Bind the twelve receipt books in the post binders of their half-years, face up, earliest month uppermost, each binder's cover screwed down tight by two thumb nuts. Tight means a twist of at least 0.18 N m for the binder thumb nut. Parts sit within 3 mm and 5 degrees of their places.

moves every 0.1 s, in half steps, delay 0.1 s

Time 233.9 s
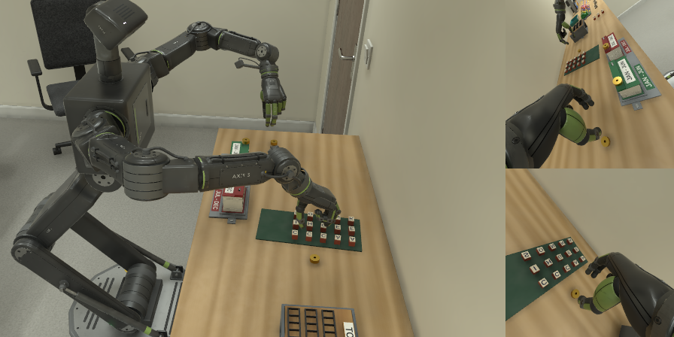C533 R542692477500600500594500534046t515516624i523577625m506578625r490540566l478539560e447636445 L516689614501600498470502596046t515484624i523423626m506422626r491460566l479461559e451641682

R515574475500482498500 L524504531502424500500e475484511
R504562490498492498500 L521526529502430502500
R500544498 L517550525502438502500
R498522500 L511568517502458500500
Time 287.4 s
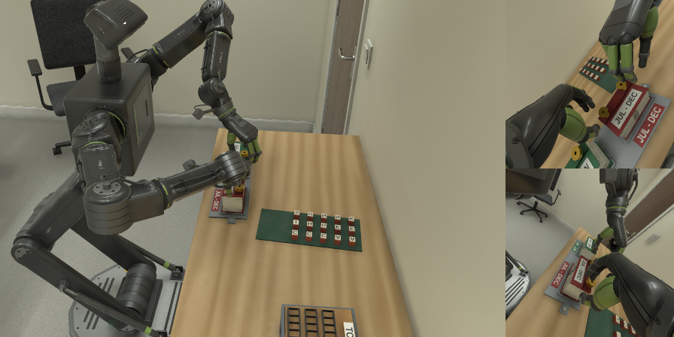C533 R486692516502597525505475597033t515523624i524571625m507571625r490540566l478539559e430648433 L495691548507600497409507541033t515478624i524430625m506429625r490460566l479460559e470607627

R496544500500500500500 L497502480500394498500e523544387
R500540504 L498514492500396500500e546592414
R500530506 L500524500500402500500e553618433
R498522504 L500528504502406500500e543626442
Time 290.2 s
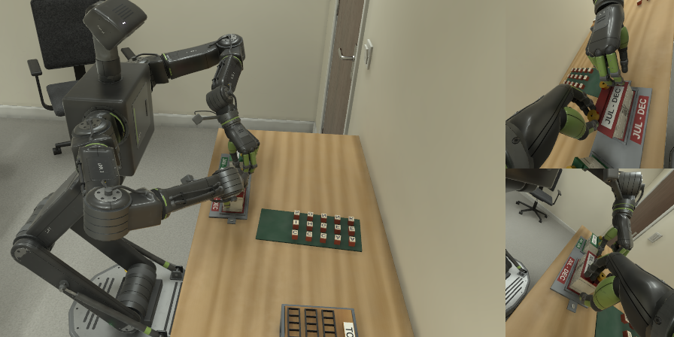C533 R485701516503596528505472596032t515523624i523570625m506571625r490540566l478539559e429651433 L495698545505600495437507577016t515468624i523436626m506439624r490459557l478459552e481640643

L498500502500566502500t502480493i498516495r500499499
Rm500501502 L498500502500564502500m500509496r500498499
L500500502498564502500t503477491i498517494m500511495e508538498
L498500502500566502500
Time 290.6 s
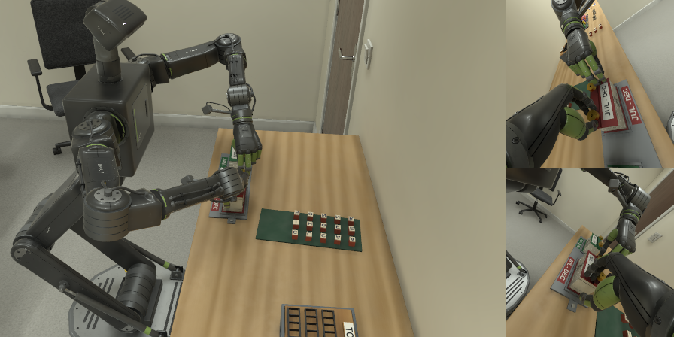C533 R485701515503596528505472596033t515523624i524571625m506571625r490540566l478539559e429652433 L495698545503600493482507598016t514468624i524436626m506438624r490458556l478458551e480642647

L498500502500574502500t503478492i497516494m500510496
L498500500500584504500
L496500500500592504500e525542429
L496500500500600502500
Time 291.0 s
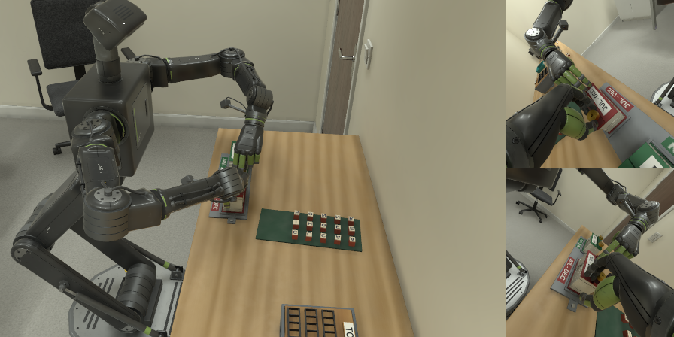C533 R485701515503596528505472596033t515523624i524571625m506571625r490540566l478539559e429652433 L495698545498600493535507594016t514468624i524437625m506438624r490457556l478458551e483653641

L496500500500604500500e519508391
L496500502502604502500
L496498502502590502500t504478492m500508497
L496498502502572502500
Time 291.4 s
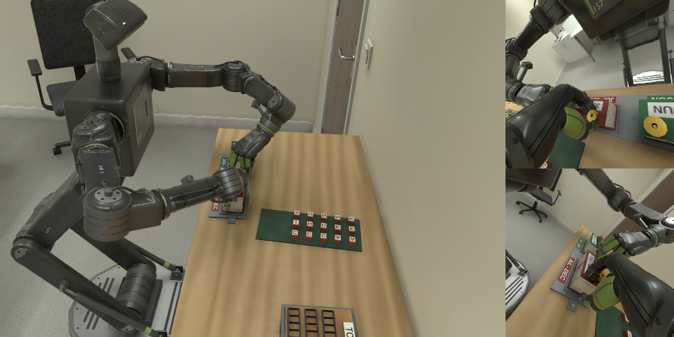C533 R485701515503596528505472596033t515523624i524571625m506571625r490540566l478539559e429651433 L495698544494600496588508546016t514469624i524437625m506438624r490457556l478458551e487656619

L496498504500544500500
Rm500499502 L496498504502520500500
hold
L496498504502500500500
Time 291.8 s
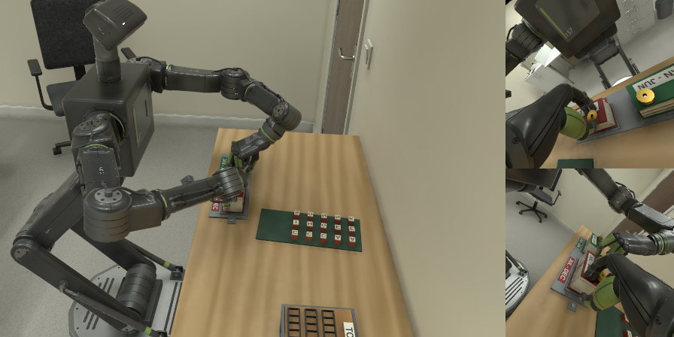C533 R485701515503596528505472596033t515523624i524571625m506572625r490540566l478539559e429651433 L495698544492600498599508513016t515470624i524438625m506439624r490457556l478458551e486656608

hold
Lt502478493i498513496m500506498
Lt501490497i499506498m500503499
Rm500500503 Lt500501500i500499500m500499500
L498496506502482500500t500502500i500497500m500497500
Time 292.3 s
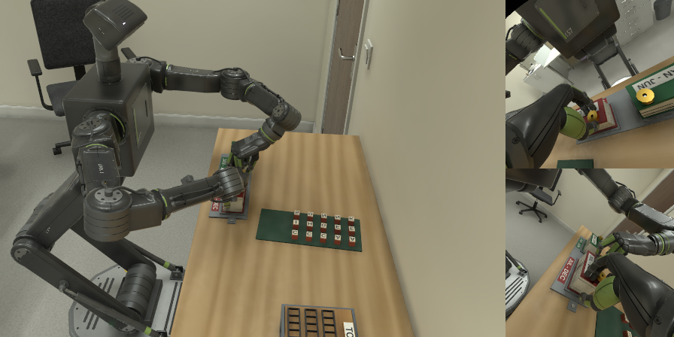C533 R485701515503596528505472596033t515523624i524571625m506571625r490540566l478539559e429651433 L495698544492600498599508513018t515471624i524437625m506439625r490457556l478458551e486656608

L498496506502458500500t500504500i500495500m500495500e504496546
L498496506500430500500t501506500i500493500m500492500r500501502l500501501
Rm500500502 L498496504500408500500m500493500r500502506l501502505e497498606
L500496504500396500500t500503500r500501504l500501503
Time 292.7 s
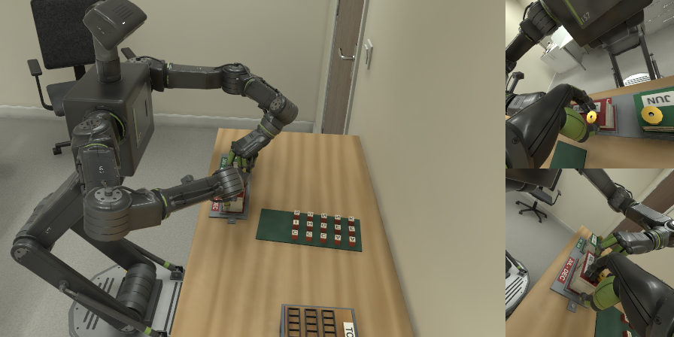C533 R485701516503596528505472596033t515523624i524571625m506570626r490540566l478539559e429651433 L494697545493600496588507547030t515476624i524431625m506432625r490457557l478459552e487656617

L498496502500392500500t499500500m500498501r500503504l501501505e481484611
Rm500501502 L498494502498396500500t500499500r500502504l500501504
L498496500498404500500e476444573
Rm500501502 L498498500498414500500l500501502
